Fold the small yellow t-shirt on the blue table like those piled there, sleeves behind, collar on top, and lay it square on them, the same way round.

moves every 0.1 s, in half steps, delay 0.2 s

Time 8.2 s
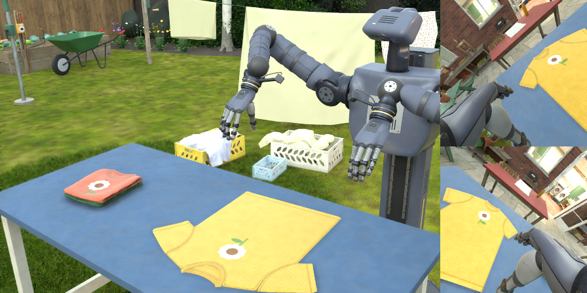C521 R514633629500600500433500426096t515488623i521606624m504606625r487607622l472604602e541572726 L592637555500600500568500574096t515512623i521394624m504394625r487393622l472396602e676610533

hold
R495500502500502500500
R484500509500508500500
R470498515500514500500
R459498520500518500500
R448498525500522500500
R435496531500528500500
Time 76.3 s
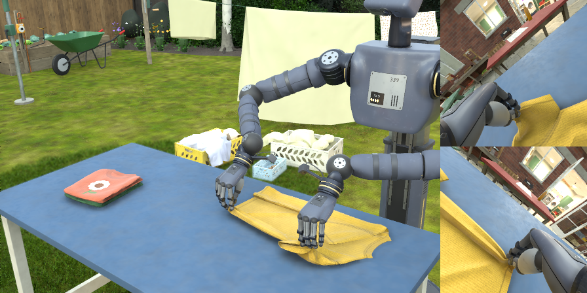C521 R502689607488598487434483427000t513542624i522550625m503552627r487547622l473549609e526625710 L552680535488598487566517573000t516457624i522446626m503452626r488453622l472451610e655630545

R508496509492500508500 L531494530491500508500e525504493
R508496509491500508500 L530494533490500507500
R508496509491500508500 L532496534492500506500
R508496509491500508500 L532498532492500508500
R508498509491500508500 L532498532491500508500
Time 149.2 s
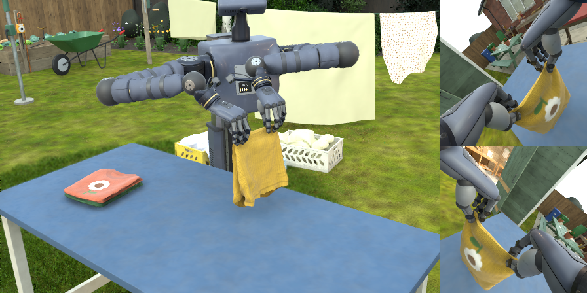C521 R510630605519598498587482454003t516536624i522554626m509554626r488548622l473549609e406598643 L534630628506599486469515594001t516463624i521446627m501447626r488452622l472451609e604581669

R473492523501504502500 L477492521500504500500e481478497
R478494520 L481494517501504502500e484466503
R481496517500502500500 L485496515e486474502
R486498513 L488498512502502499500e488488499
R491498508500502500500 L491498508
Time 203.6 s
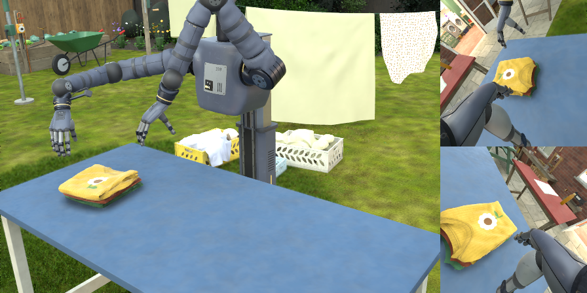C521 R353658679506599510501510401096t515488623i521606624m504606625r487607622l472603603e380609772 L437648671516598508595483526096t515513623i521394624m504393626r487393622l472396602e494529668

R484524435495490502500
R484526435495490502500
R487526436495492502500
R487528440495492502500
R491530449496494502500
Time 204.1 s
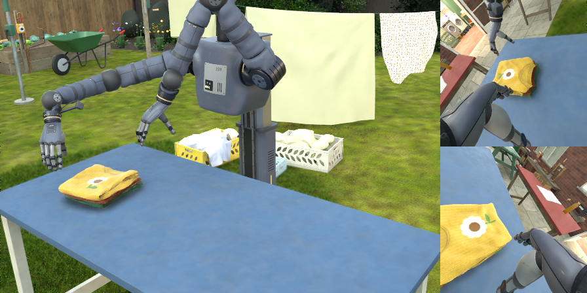C521 R349665661504600506510506401096t515488623i521606624m504606625r487607622l472604602e381613751 L437648671516598508595483526096t515513623i521394624m504393626r487393622l472396602e494529668

R495532463498496501500
R498536475
R499542483
R500546489
R500546491
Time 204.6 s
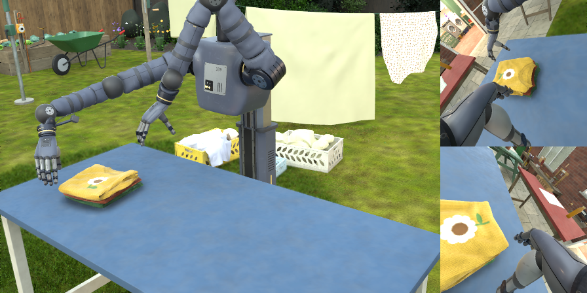C521 R347674650504600504514504401096t515488623i521606624m504606625r487607622l472604602e387616733 L437648671516598508595483526096t515513623i521394624m504393626r487393622l472396602e494529668

R504542494
R506538499
R504530505501500502500
R506520508503500501500
R510512513504500500500
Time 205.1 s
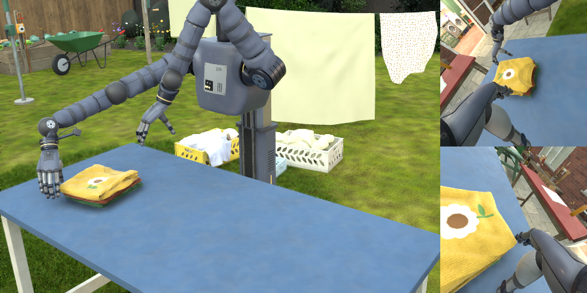C521 R348686648503600504514504401096t515488623i521606624m504606625r487607622l472604602e392620726 L437648671516598508595483526096t515513623i521394624m504393626r487393622l472396602e494529668

R512504517504500500500
R511500519503500501500e481500541
R509500516
R506500515
R507500512
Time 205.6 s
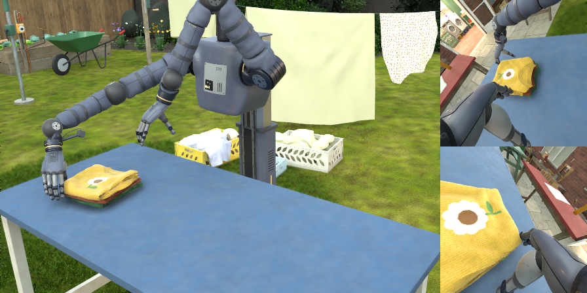C521 R350688652502600507514507401096t515488623i521606624m504606625r487607622l472604602e389622733 L437648671516598508595483526096t515513623i521394624m504393626r487393622l472396602e494529668

R505500511
R506500508
R504500509i501499500
R503500507
R502500505
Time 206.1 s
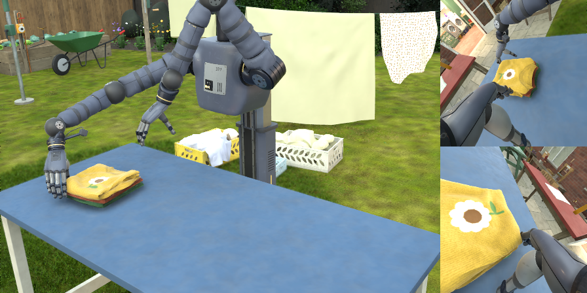C521 R352688655503600507514507401096t515488623i520606624m504606625r487607622l472604602e387623739 L437648671516598508595483526096t515513623i521394624m504393626r487393622l472396602e494529668

hold
hold
Ri501499501
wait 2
Ri501497501
hold
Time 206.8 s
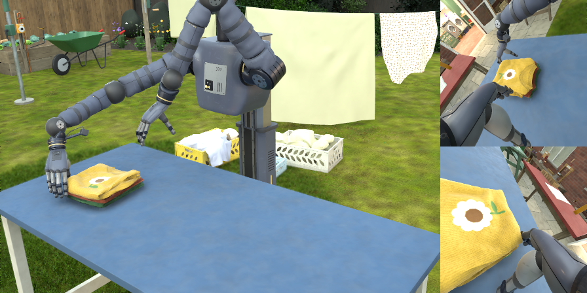C521 R352688656503600507514507401096t515488623i521607624m504606625r487607622l472604602e387623741 L437648671516598508595483526096t515513623i521394624m504393626r487393622l472396602e494529668

hold
hold
Ri500499500
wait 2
Ri500498500
Ri500497501
Ri500496501
Ri500495502
Ri499495501
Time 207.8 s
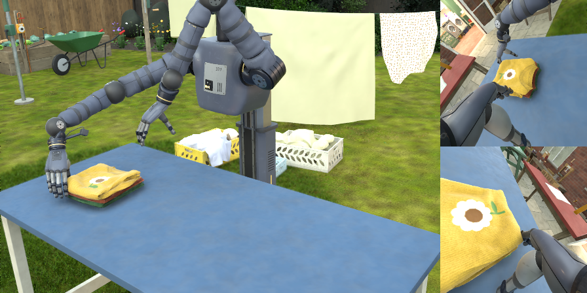C521 R352688656503600507514507401096t515488623i521603624m504606625r487607622l472604602e387623741 L437648671516598508595483526096t515513623i521394624m504393626r487393622l472396602e494529668

Ri499495501
hold
Ri500497501
hold
Ri500497501
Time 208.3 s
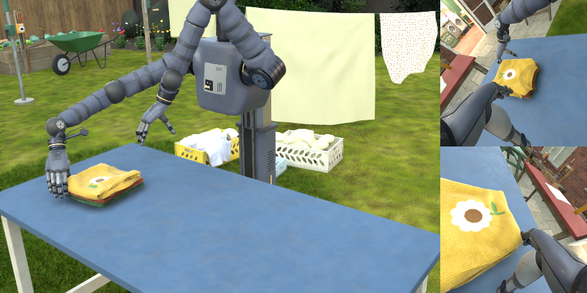C521 R352688656503600507514507401096t515488623i520598626m504606625r487607622l472604602e387623741 L437648671516598508595483526096t515513623i521394624m504393626r487393622l472396602e494529668

hold
Ri501498500
Ri501499500
Ri501500500
hold
hold
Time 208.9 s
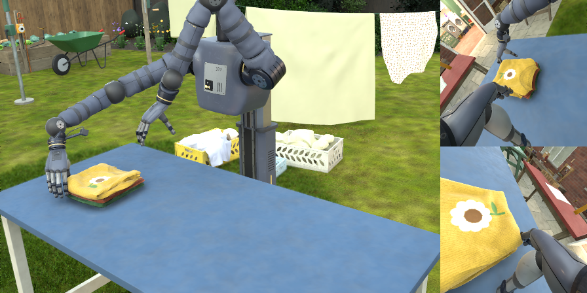C521 R352688656503600507514507401096t515488623i521596627m504606625r487607622l472604602e387623741 L437648671516598508595483526096t515513623i521394624m504393626r487393622l472396602e494529668

hold
R496500491
R489502481498500501500
R485502476i500505499
R486500478497500499500i500509498
R485492480496500500500i500509498
R482482484
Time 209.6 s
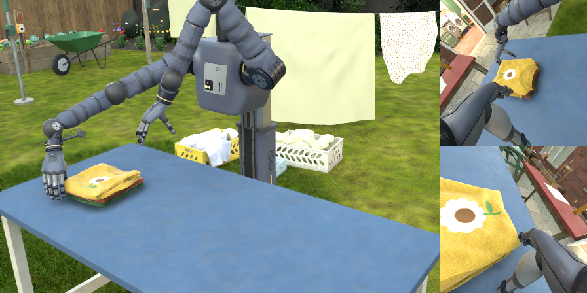C521 R350688652503600506514506401096t515488623i521598626m504606625r487607622l472604602e389623734 L437648671516598508595483526096t515513623i521394624m504393626r487393622l472396602e494529668

R483470492498500501500
R488462499
R490456507
R491450510500502500500
R495450513
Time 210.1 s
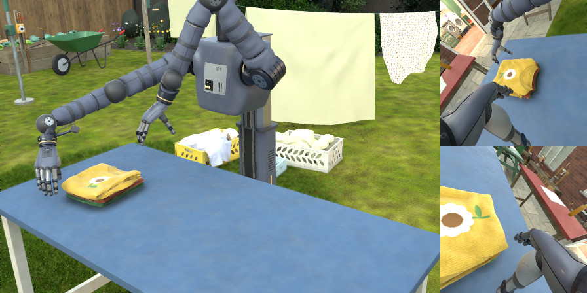C521 R346681649503600504514504401096t515488623i521606624m504606625r487607622l472604602e391619727 L437648671516598508595483526096t515513623i521394624m504393626r487393622l472396602e494529668

R494452516500504500500
R497454528502506499500e475482548
R501458541504506498500e473478562
R504460555505508498500
R508460564505510498500
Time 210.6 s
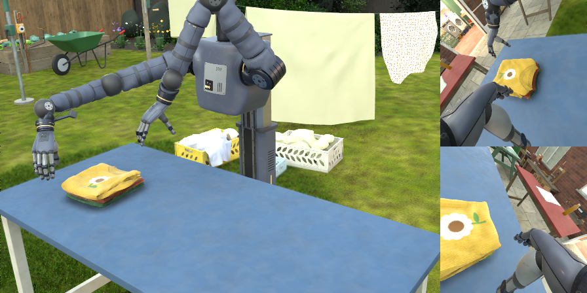C521 R344668655503600505510505401096t515488623i521605624m504606625r487607622l472604602e385614737 L437648671516598508595483526096t515513623i521394624m504393626r487393622l472396602e494529668

R513462569505510496500
R515466570507510495500
R518472566507510495500
R519474564505510496500
R520476561505510496500
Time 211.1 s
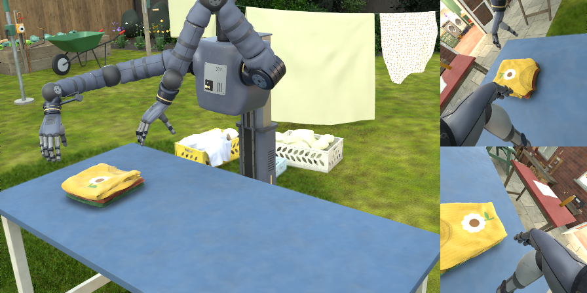C521 R347658673506599510501510400096t515488623i521605624m504606625r487607622l472604602e380610759 L437648671516598508595483526096t515513623i521394624m504393626r487393622l472396602e494529668

R520478561505512496500
R521482558502512495500
R521482558502510495500
R523484558504510494500e510482559
R524486555504510494500
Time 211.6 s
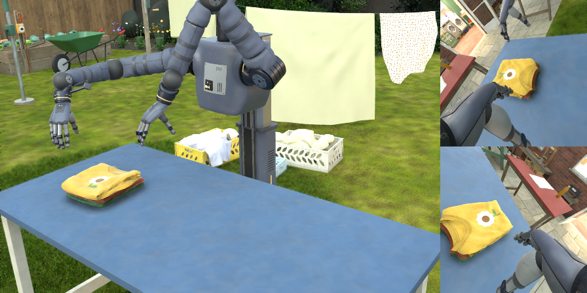C521 R353652690511599512491513401096t515488623i521605624m504606625r487607622l472604602e380607778 L437648671516598508595483526096t515513623i521394624m504393626r487393622l472396602e494529668

R523488553502510495500
R522490551500510496500
R522492545500510496500
R519494539500508496500
R512498523
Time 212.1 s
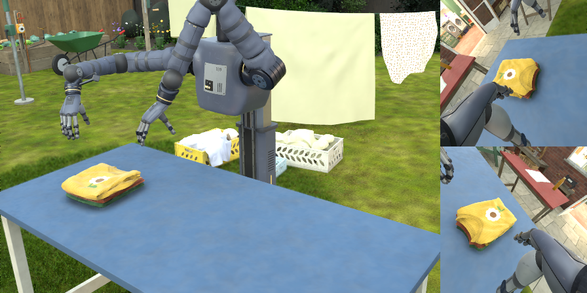C521 R360649705516598512482515403096t515488623i521605624m504606625r487607622l472604602e384603794 L437648671516598508595483526096t515513623i521394624m504393626r487393622l472396602e494529669

hold
hold
hold
R500498500
hold
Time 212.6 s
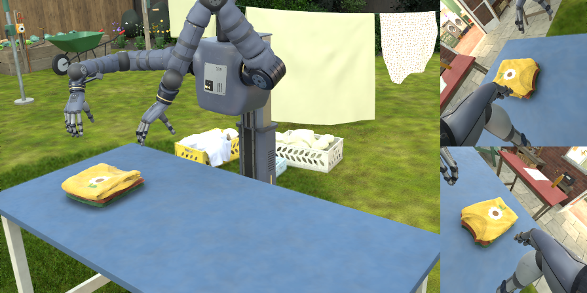C521 R362649709518598512480515403096t515488623i521605624m504606625r487607622l472604602e387602800 L437648671516598508595483526096t515513623i521394624m504393626r487393622l472396602e494529669

hold
hold
hold
hold
hold
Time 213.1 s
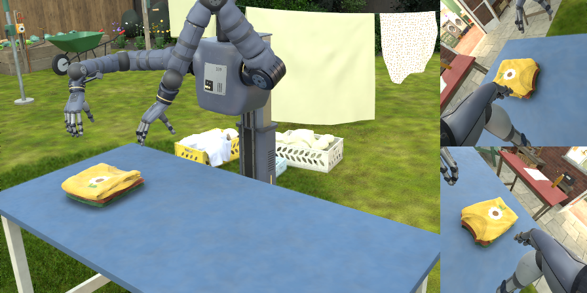C521 R362648709518598512480515403096t515488623i521605624m504606625r487607622l472604602e387602800 L437648671516598508595483526096t515513623i521394624m504393626r487393622l472396602e494529669

hold
R500500500
hold
hold
hold
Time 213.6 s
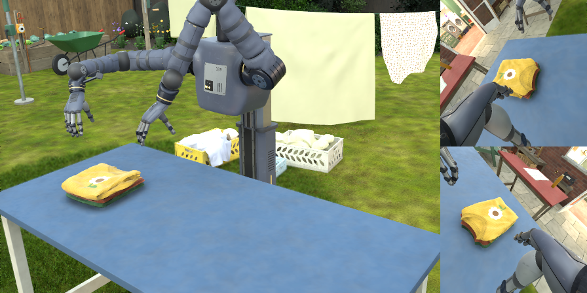C521 R362648709518598512480515403096t515488623i521605624m504606625r487607622l472604602e387602800 L437648671516598508595483526096t515513623i521394624m504393626r487393622l472396602e494529669

done
